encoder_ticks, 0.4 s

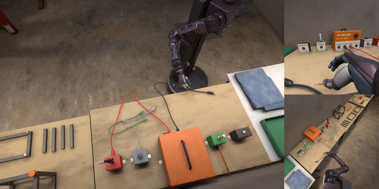R joints -50 13 55 116 83 -35 10, 219 -453 946, 65 31 -69, 55 -82 15, 30, tips 13 18 105, 20 61 105, 5 61 105, -8 34 55, -18 33 50. Torso joints 761. Base. Camera 484 -1128 2123, -35 27 -90, 66 75 -3
1478,2199,2679,3363,2987,1653,2165,30,13,18,105,20,61,105,5,61,105,-8,34,55,-18,33,50,761,0,0,2048

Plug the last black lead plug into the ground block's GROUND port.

1479,2201,2681,3358,2994,1652,2159,30,13,18,105,20,61,105,5,61,105,-8,34,55,-18,33,51,761,38,65,2048
